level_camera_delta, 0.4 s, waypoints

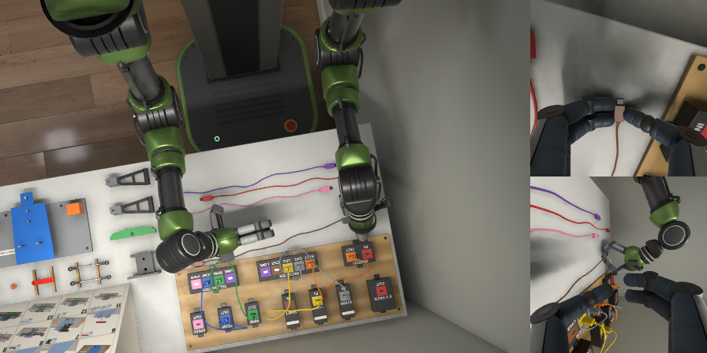R 19 1287 -23, 94 25 24, 23 -97 11, 13, tips 0 -16 129, 12 15 130, -12 15 131. L 224 1403 6, 0 100 -1, 32 -1 -95, 9, tips 0 14 128, 12 -12 130, -12 -12 130. Base. Camera 1401, 0 100 8, 100 0 0

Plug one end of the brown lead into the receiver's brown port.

R500500500500500500501t500500500i500500500m500500500 L500493500500500500491t500493496i500505498m500505497 B500500500
